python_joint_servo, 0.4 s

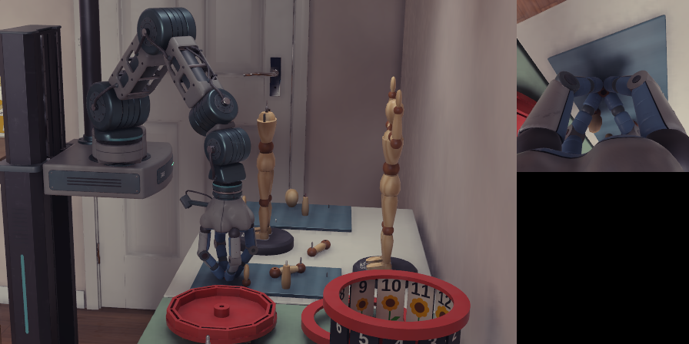R joints 74 -32 39 105 0 36 -67, 400 -416 27, 0 0 -100, 90 44 0, 11, tips 0 -13 157, 15 0 157, 0 16 157, -15 0 157. Torso joints 587. Base. Camera 620 -1902 631, -10 96 -25, 99 11 1
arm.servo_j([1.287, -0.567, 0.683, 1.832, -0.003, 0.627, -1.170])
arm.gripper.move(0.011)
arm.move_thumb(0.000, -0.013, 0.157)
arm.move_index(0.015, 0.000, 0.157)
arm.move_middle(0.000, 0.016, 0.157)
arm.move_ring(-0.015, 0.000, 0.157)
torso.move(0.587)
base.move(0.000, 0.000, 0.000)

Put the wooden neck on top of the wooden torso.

arm.servo_j([1.282, -0.566, 0.600, 1.843, -0.003, 0.699, -1.165])
arm.gripper.move(0.000)
arm.move_thumb(0.000, -0.006, 0.153)
arm.move_index(0.003, 0.000, 0.151)
arm.move_middle(0.000, 0.005, 0.151)
arm.move_ring(-0.004, 0.000, 0.151)
